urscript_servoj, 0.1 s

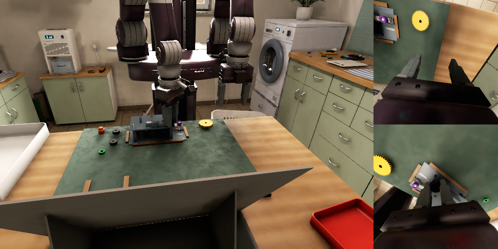R joints -20 25 23 112 -1 20 153, 372 -74 87, 0 -1 -100, 75 -66 0, 24. L joints -9 9 33 108 2 31 7, 381 133 147, 0 -2 -100, 1 100 -2, 70. Torso joints 788. Base. Camera 1026 -135 444, -86 15 -49, 17 99 1
servoj([-0.3564, 0.4403, 0.4030, 1.9608, -0.0139, 0.3420, 2.6658]) # right
rq_move(189) # right
servoj([-0.1619, 0.1503, 0.5694, 1.8792, 0.0309, 0.5427, 0.1252]) # left
rq_move(65) # left
set_torso([0.788])
set_base([0.000, 0.000, 0.0000])

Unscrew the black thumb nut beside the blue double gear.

servoj([-0.3551, 0.4392, 0.4047, 1.9581, 0.0009, 0.3469, 2.1763]) # right
rq_move(205) # right
set_base([0.000, 0.000, -0.0001])
